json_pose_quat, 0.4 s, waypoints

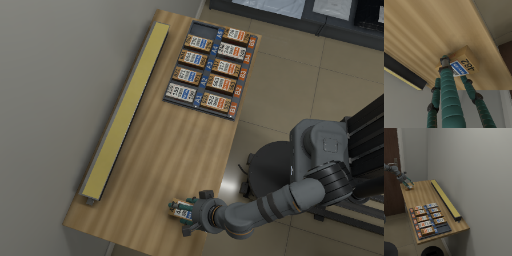R 559 296 -17, 55 -11 -83, -81 16 -56, 67. Camera 516 374 1028, 3 -34 -94, -99 -10 0
{"arm": {"position": [0.559, 0.296, -0.017], "rotation": [0.187, -0.608, 0.737, -0.227], "gripper": 0.067}}

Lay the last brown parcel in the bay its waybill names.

{"arm": {"position": [0.560, 0.253, 0.017], "rotation": [0.186, -0.604, 0.741, -0.228], "gripper": 0.065}}
